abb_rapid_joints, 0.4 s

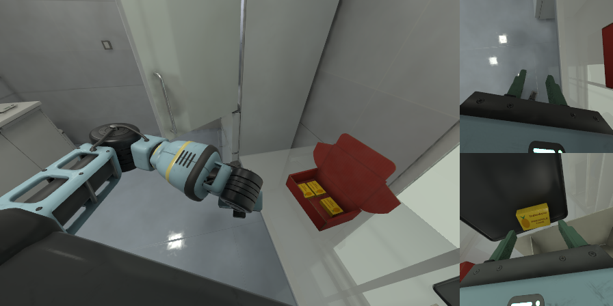R joints 78 101 -96 86 112 -71 50, 219 -638 68, -8 27 -96, -96 -28 0, 85. L joints 96 22 -97 122 59 -94 109, 387 56 144, 39 6 -92, 14 -99 -1, 41. Torso joints 500. Base. Head 14 40. Camera 119 21 594, 74 19 -65, 24 -97 0
T_ROB_R: MoveAbsJ [78.3,101.1,-96.5,85.8,111.8,-70.7,50.3], vmax, fine, tool0;
T_ROB_R: g_MoveTo 85.2;
T_ROB_L: MoveAbsJ [95.6,21.9,-96.7,122.4,58.7,-93.6,109.4], vmax, fine, tool0;
T_ROB_L: g_MoveTo 40.9;
Set_torso [500.4];
Set_base [0.0,0.0,0.0];
Set_head [14.1,40.4];

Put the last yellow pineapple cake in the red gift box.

T_ROB_R: MoveAbsJ [75.5,97.1,-100.7,82.2,114.4,-64.3,47.3], vmax, fine, tool0;
T_ROB_R: g_MoveTo 82.2;
T_ROB_L: MoveAbsJ [95.6,22.0,-96.7,122.5,58.7,-93.7,109.4], vmax, fine, tool0;
Set_base [0.1,0.1,0.0];
